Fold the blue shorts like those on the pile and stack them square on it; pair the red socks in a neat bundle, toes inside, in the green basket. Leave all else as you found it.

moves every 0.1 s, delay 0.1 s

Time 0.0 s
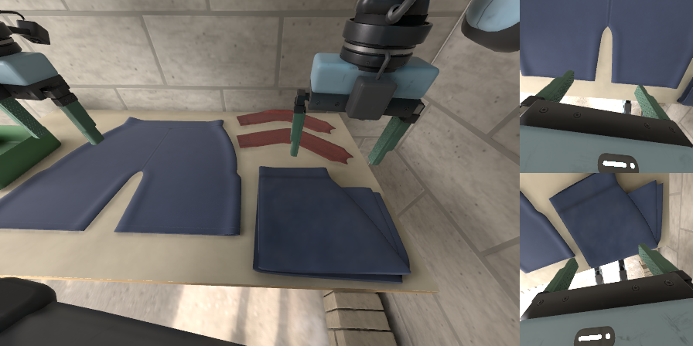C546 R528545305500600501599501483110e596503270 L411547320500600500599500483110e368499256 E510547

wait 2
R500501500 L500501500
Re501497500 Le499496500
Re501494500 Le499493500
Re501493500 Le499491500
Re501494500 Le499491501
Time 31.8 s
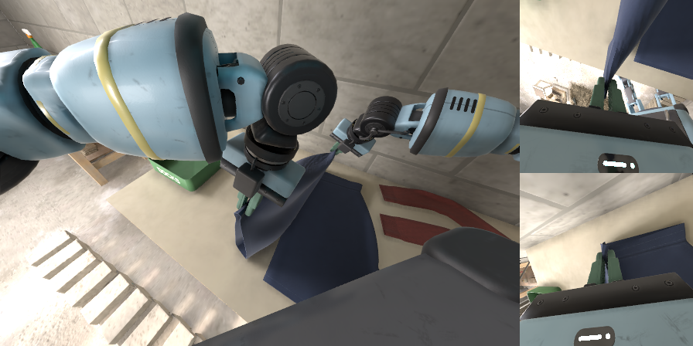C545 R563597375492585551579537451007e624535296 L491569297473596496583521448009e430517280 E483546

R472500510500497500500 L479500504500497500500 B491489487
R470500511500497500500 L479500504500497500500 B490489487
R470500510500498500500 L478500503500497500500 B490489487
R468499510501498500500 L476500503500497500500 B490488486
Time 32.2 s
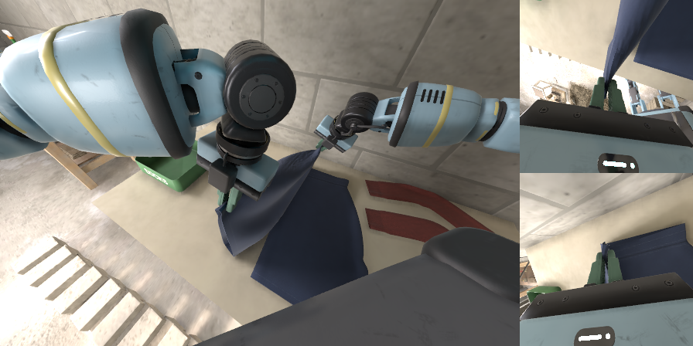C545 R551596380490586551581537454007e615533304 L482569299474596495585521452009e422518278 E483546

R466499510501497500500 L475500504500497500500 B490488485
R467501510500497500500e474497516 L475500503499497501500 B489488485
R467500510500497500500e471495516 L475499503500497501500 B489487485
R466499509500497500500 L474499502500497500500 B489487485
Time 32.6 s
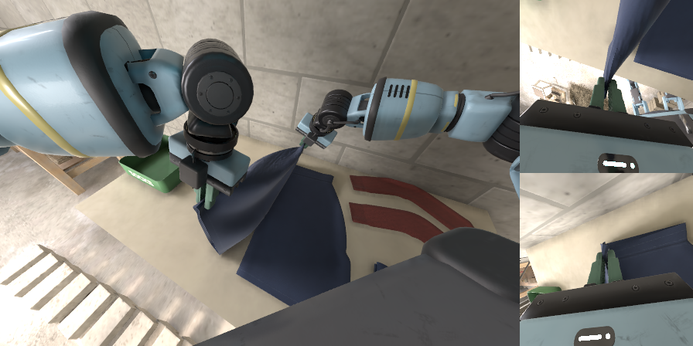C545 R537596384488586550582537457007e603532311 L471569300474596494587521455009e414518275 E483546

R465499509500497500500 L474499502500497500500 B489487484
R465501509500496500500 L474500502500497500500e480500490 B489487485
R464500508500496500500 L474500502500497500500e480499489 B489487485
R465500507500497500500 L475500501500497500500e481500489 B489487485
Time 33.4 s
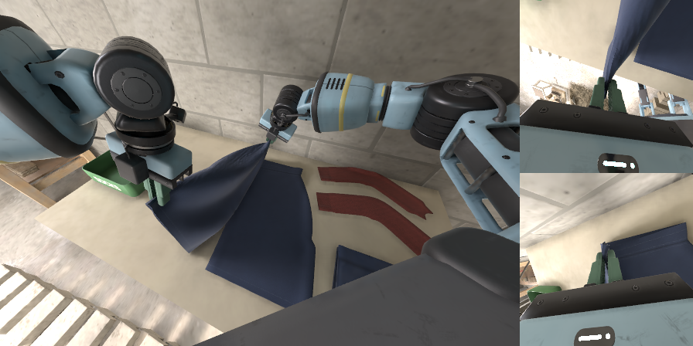C545 R506596391483586549586537465007e577534321 L448569302475596492591521464009e396520267 E483546

R469500505 L478500500500497500500 B490489486
R471500504501498500500 L479499499 B491489487
R471500504501497500500 L479500499500498500500 B491489488
R472500504500497500500 L480500500500497500500 B491490489
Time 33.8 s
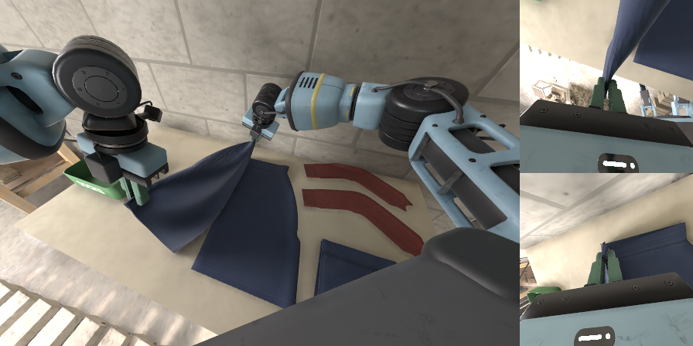C545 R493596394481585548587537469007e564536322 L438569302475596491592521467009e390521262 E483546

R474500503500498501500 L482500500 B492491489
R476500502500498501500 L482500499500498500500e491497490 B493491489
R478500503500498500500 L484500499500498501500e493498492 B493492490
R481500503 L486499499500498500500e492501492 B494493492
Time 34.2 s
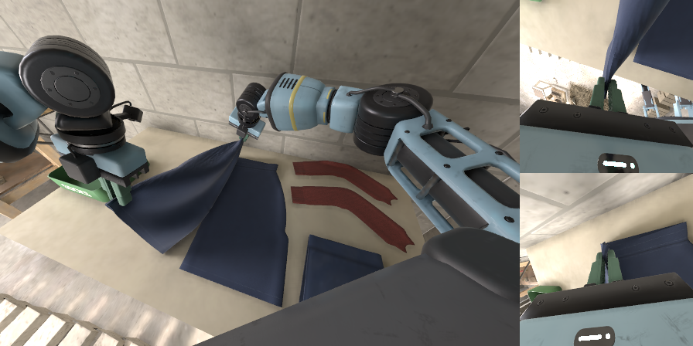C545 R483596395479585548588538471007e554538322 L431569301475596490593521470009e385521258 E483546

R482500501500499500500 L487500499500498500500 B495494493
R484498501501498500500 L488500499 B495495493
R487502501 L490501499 B496495494
R490500502500499500500 L493499499500499500500 B497496495
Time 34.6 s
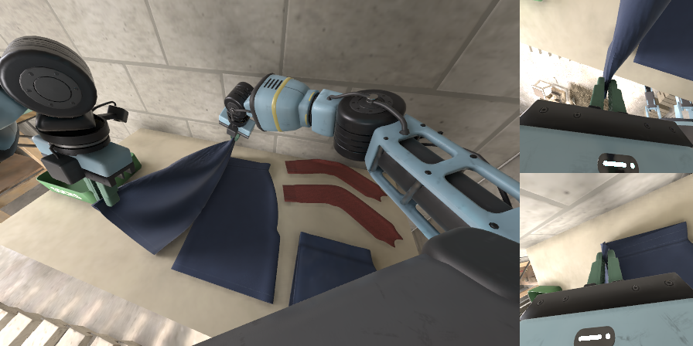C545 R474597396478585547589537474007e544540320 L425569301475596489594521472009e382522255 E483546

R492500501 L495499500 B498497497
R494500501 L495500500 B498498497
R495500500
hold
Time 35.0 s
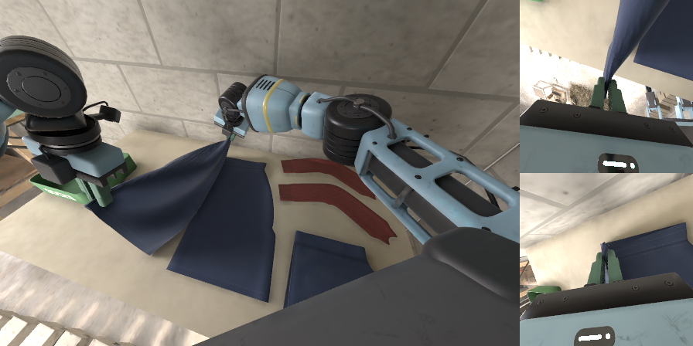C545 R471596396478586547589537474007e540541319 L423569301476596489594521473009e381523254 E483546

L500500500
hold
hold
hold
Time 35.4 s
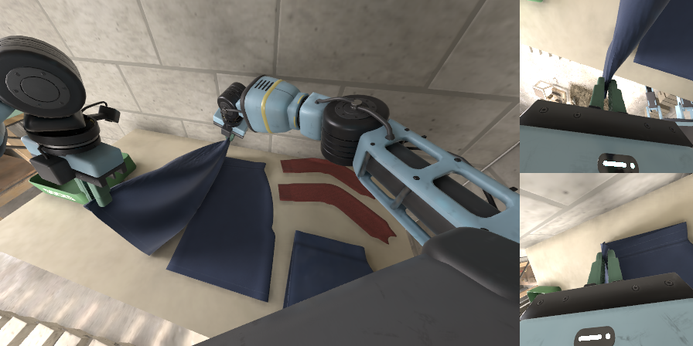C545 R471597396478585547589537474007e540541319 L423569301475596489594521473009e381523254 E483546

hold
R500500500
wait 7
R502500499500500501500 L507500498e503494501
R504501499 L514500496500500501500e508485503
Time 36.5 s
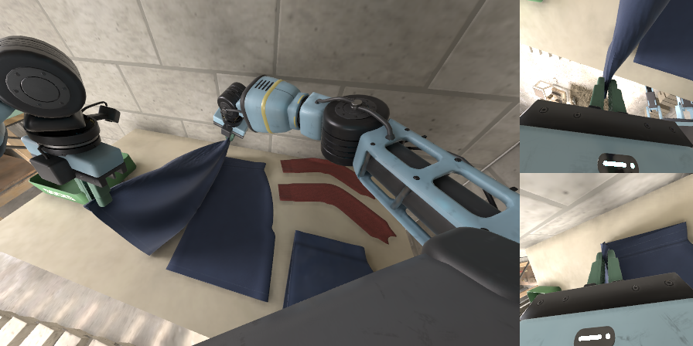C545 R471596396477585547589538474007e541541319 L424569300476596489594521473009e382521254 E483546

R506501499500500502500 L519500494e510483504
R505501499500500503500 L521500494501500502500e512482505
R506503499 L522503493e514482506
R506502499500500502500 L524502493500500501500e516480506
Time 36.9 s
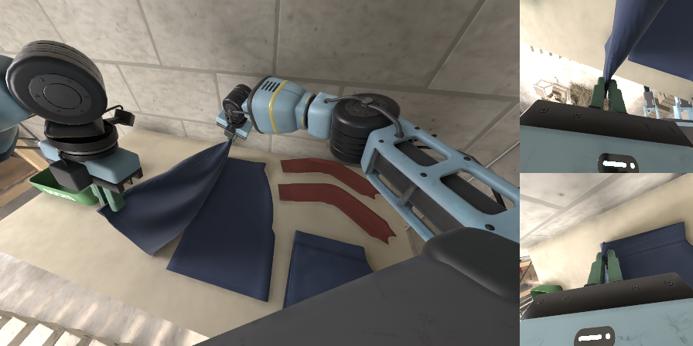C545 R473598395475585547588540474007e545541320 L433570298473596490593524473009e387514256 E483546

R507502498500500503500 L525503492500500502500e517486509
R508504498499500503500 L526504492
R508503499500500503500 L527505492501500502500
R507504498500500503500 L527506492501500502500
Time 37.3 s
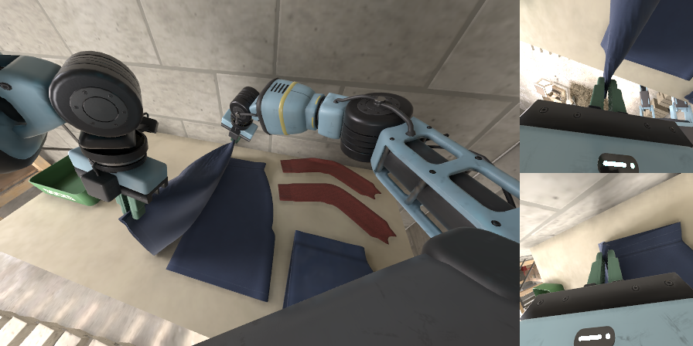C545 R476599394471584546586544474007e552541322 L444571295470595491593527473009e394510261 E483546

R508505498499500503500 L528506491501500502500
R508505498499500503500 L529507491500500502500
R509506498500500503500 L529509491500500502500
R509507498500499503500 L529512492500500502500
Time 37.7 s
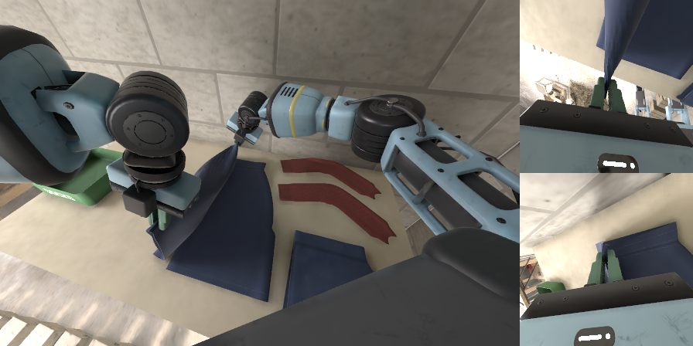C545 R480601393467583546584547474007e558542322 L456575291467594491592530474009e404509267 E483546

R509508498500499503500 L529515491501500502500e528501515
R509509497499500503500 L529519491501499502500e529503515
R509509497499500503500 L529521492501500502500e529506515
R508509498 L527523492500500502500e530510515
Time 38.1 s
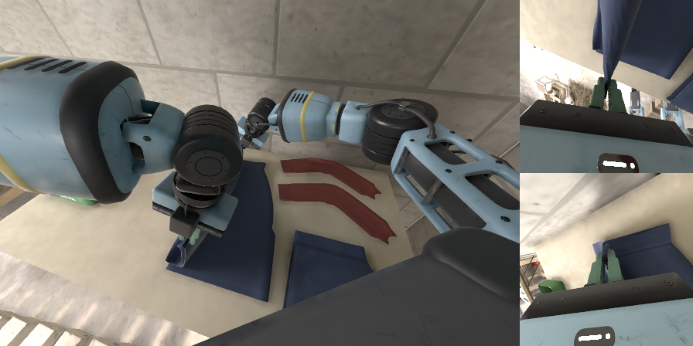C545 R484605392463582544582551474007e564544322 L469582287463593493591534474009e416511274 E483546

R508510499500500502500 L526525492500500502500e529512514
R508511498500500503500 L524526493501500502500e529512512
R508511498500500503500 L523525493501500502500
R507511498499500502500 L520524493501500502500
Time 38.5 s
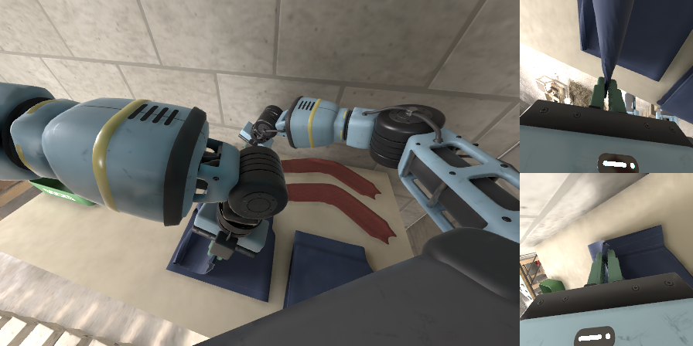C545 R487609391461581544580554474007e568546322 L479592284461592493589537474009e427515279 E483546

R506509499499500502500 L518524494501500502500
R506510499500500502500 L516525495e520522509
R505511499500500502500 L515524496500500501500
R504510499500500502500 L513523496501500502500
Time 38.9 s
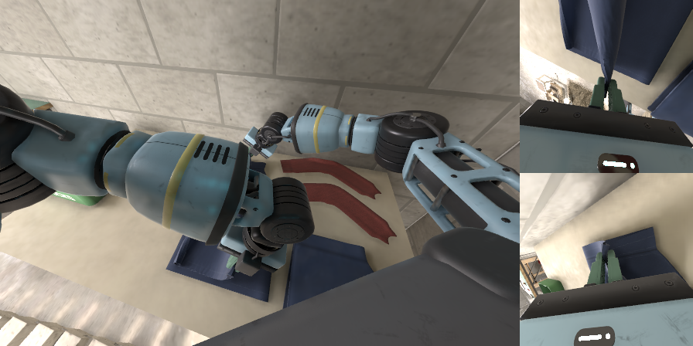C545 R490614391458579544579556474007e572549322 L487604281458590494588540475009e439525283 E483546

R505509499500500502500 L512523496501500502500
R505509499 L511522496e513523504
R503509499500500501500 L509521497500500501500e508529504
R502509499500500501500 L507520498501500502500e506531503
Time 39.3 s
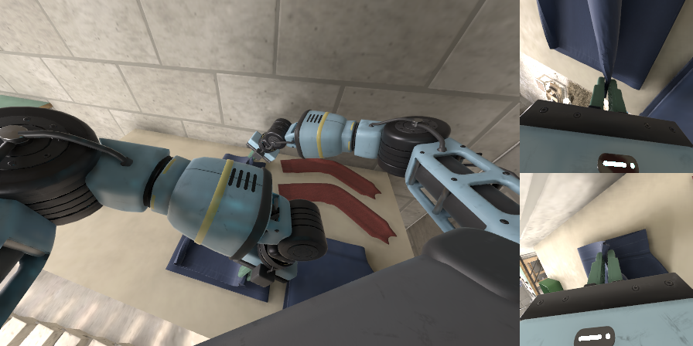C545 R491618390456579543577558474007e574552321 L492613279455589494587542475009e445534285 E483546

R502506500500500502500 L506517498e506527501
R503507500 L506516498e506520500
R502504500 L503509499500500501500
hold
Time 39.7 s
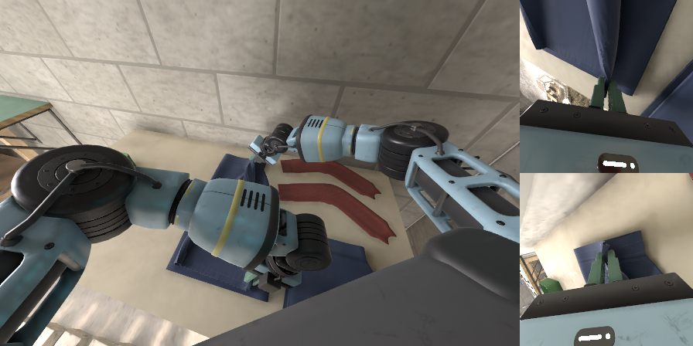C545 R492621390455578543576559474007e574553321 L494620279453588495586544476009e448543285 E483546

L500500500
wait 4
R499500501
hold
R499500500
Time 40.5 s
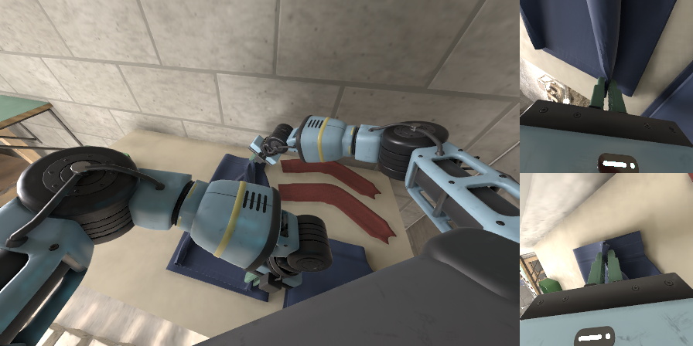C545 R492621390455578543576559474007e574553321 L494620279453588495586544476009e448543285 E483546

hold
hold
R501502499 L501504498e499507500
R503505498 L502508496e499512500
R504506498 L502510496
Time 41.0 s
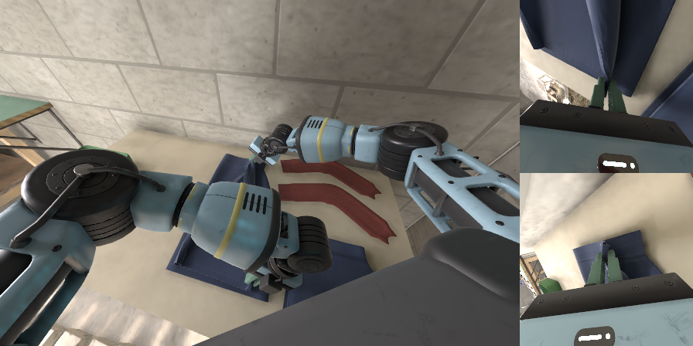C545 R493622389455578543577559474007e575554321 L494622278454588495586544476009e448545285 E483546

R504505498 L502509496
R502503498 L501506497
hold
hold
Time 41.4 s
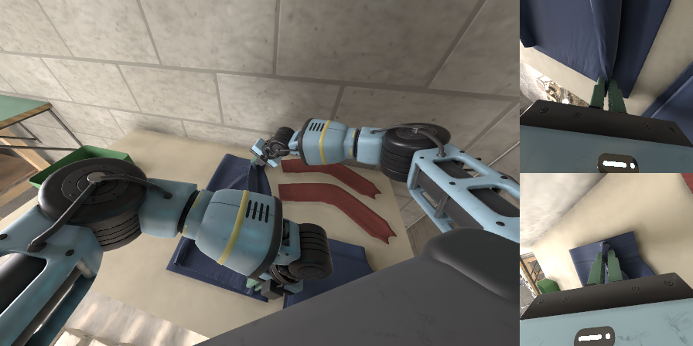C545 R493623389455578543576559474007e576554321 L495624277453588495586544476009e449547285 E483546

hold
hold
R503499499499500499514 L503499499500500499512e499504500
R507497498499500498521 L507498498499500498520e499508499
R510496497499500497500 L510498497499500497500
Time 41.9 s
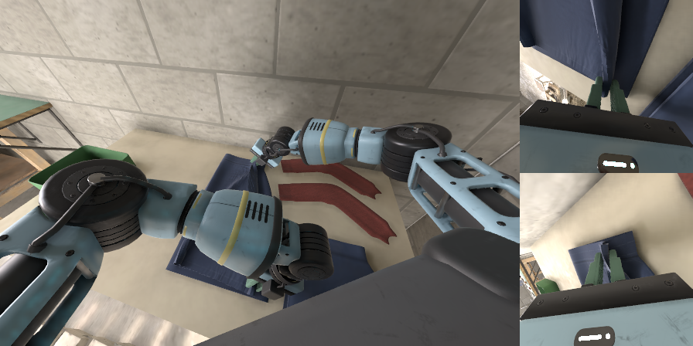C545 R494623388456579543577558473020e576554321 L496624277454589495587543475022e449548285 E483546

R512497497499500495505 L512499497499500496504
R515500496497500493500 L514500496499500495500
R516498496497500492500 L515498496498500494500
R516496494497500492500 L515496496498500494500e500509499
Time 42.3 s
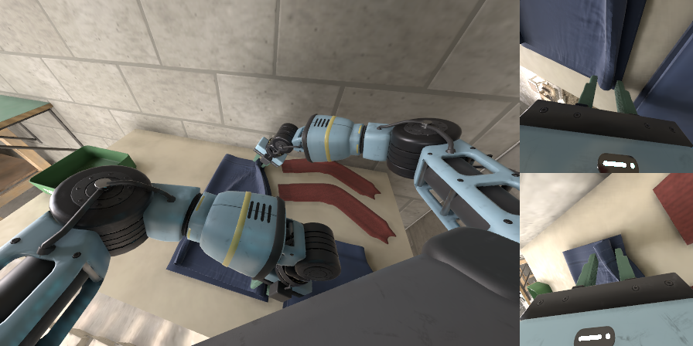C545 R501622387464584540582549472032e579551321 L502624275461592493590536475032e450551284 E483546

R515494494497500493503 L514493496499500495500
R515492495497500493500 L512488496499500495500
R514489495498499493500 L511485497499500495505
R511488494498499493500 L506484499499500495500
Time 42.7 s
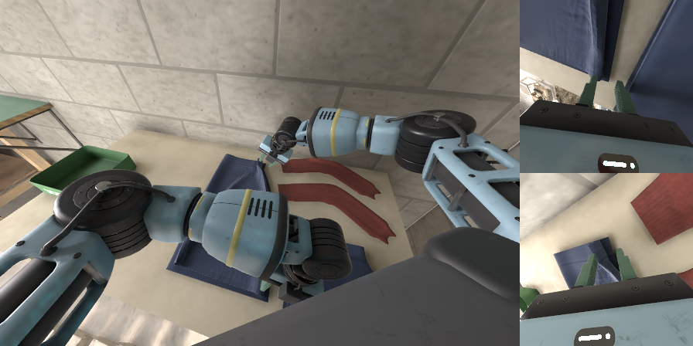C545 R507618385473589537587539470035e581546320 L507619274468594491592528474037e449552284 E483546

R510487494498500493505 L503484500498500496503
R509486494498500494500 L500485501498500496500
R508486494498500494503 L499485501499500496503
R506486494498500495500 L498485502499500496500
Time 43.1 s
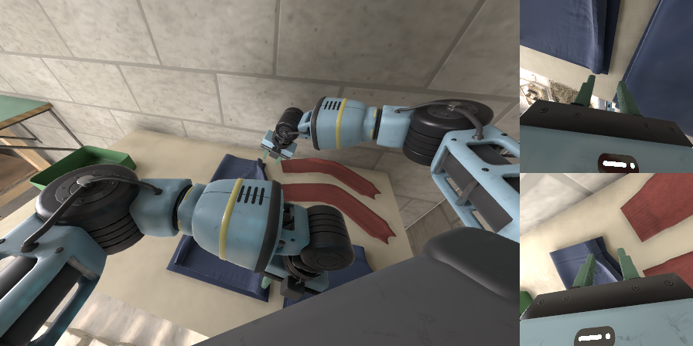C545 R511613382481592534590530469043e582542320 L508612274475596489594522474043e446549285 E483546

R504486494498500495504 L497486502499500496504
R504487495498500496500 L496487502499500496500
R502487495498500496500 L495489502499500497500
R501488495499500497500 L494490503499500498500
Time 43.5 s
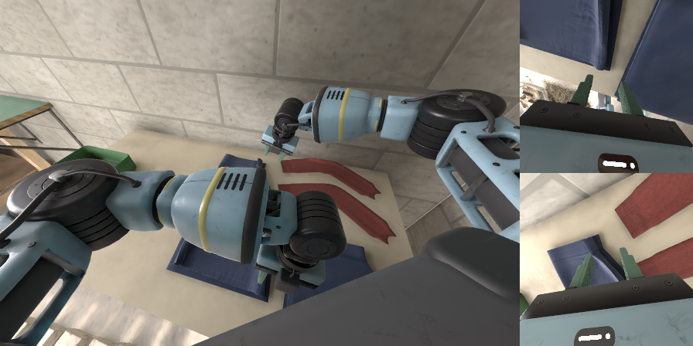C545 R513607380487594532592523469047e582538320 L506606275480597488595516473047e440547285 E483546

R500490496499500498500 L494492503499500498500
R501494498 L496495502
R500498500500500499503 L499498500500500499503
L500500500
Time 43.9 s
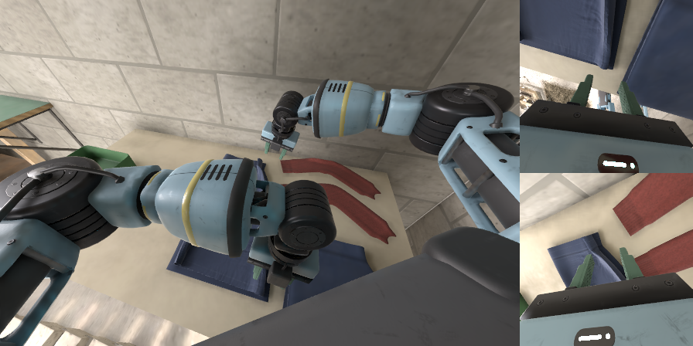C545 R513604379489594531592521468047e582536320 L505604276482598487595514473047e438547285 E483546

R500501500
hold
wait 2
B500501498
B499505492
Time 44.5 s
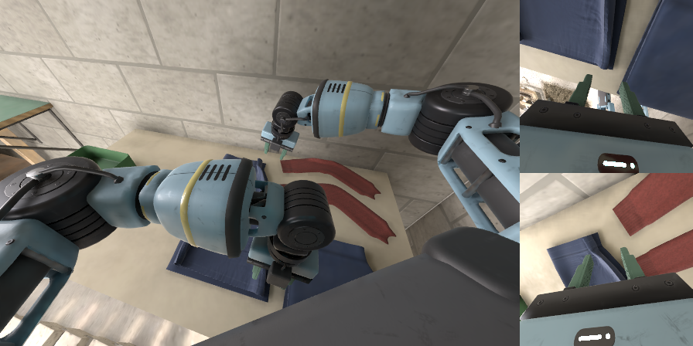C545 R513604379489594531593521468050e582536320 L505604276482598487595514473050e437547285 E483546

B497511483
B496517473
B495523465
B494527459
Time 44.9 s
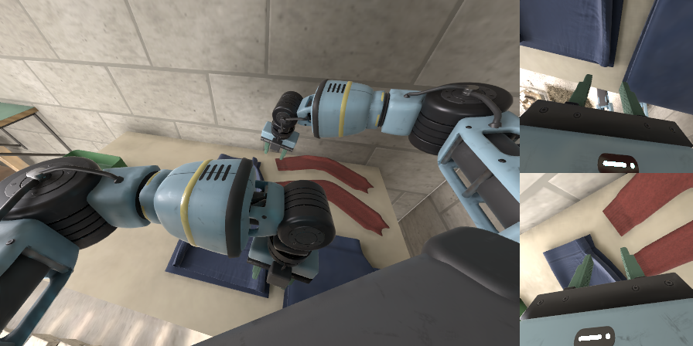C545 R513604379489594531593521468050e582536320 L505604276482598487595514473050e437547285 E483546

B494531453
B494534448
B493535446
B493536445
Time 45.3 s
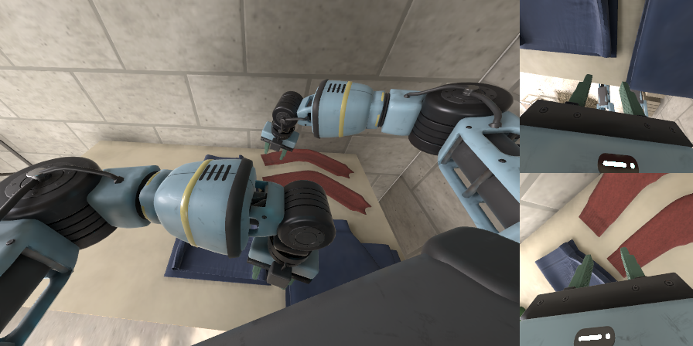C545 R513604379489594531593521468050e582536320 L505604276482598487595514473050e437547285 E483546

B493536445
B494534446
B494532450
B494529455
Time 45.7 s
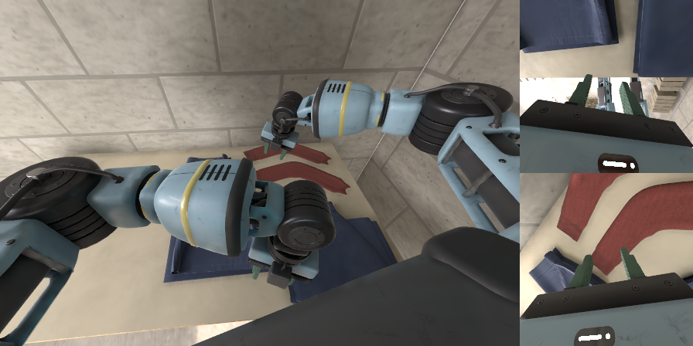C545 R513604379489594531593521469050e582536320 L505604276482598487595514473050e437547285 E483546

B495525461
B496520468
B497515476
B498510485
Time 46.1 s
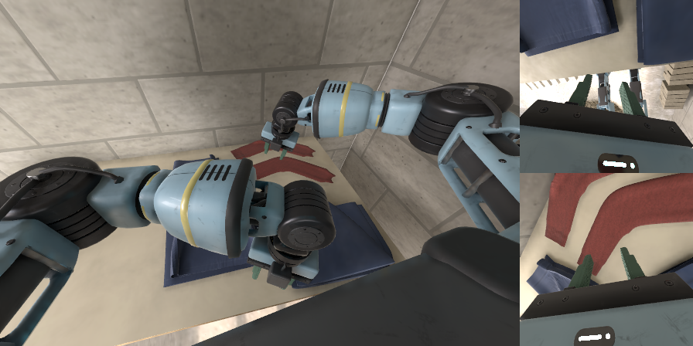C545 R513604379489594531593521469050e582536322 L505604276482598487595514473050e438547285 E483546

hold
hold
hold
hold
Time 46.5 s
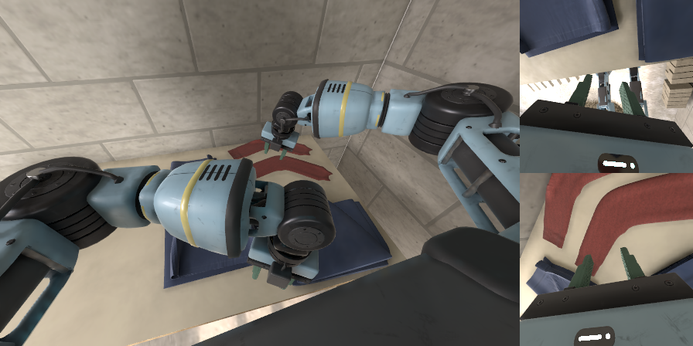C545 R513604379489594531593521468050e582536320 L505604276482598487595514473050e437547285 E483546

hold
hold
E509502
E532505
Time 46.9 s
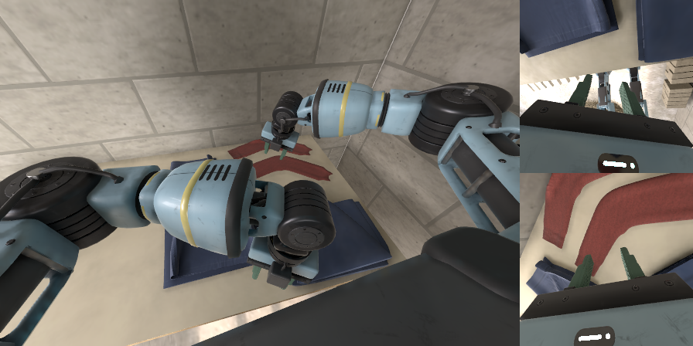C545 R513604379490594531593521468050e582536320 L505604276482598487595514473050e437547285 E483546

E559509
E575511
E569510
E545506
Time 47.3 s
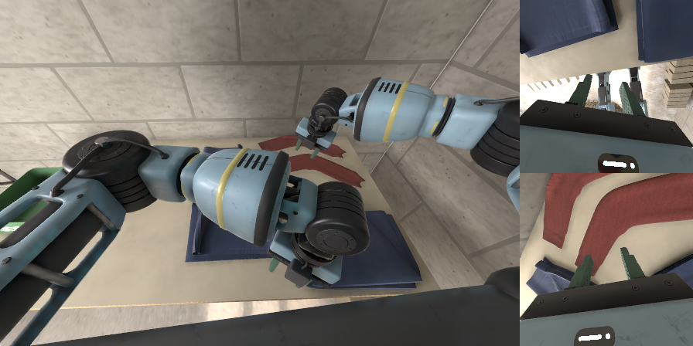C548 R552603370498594533581521445050e603535295 L516603273480598492584514448050e454546300 E499548

hold
hold
hold
hold
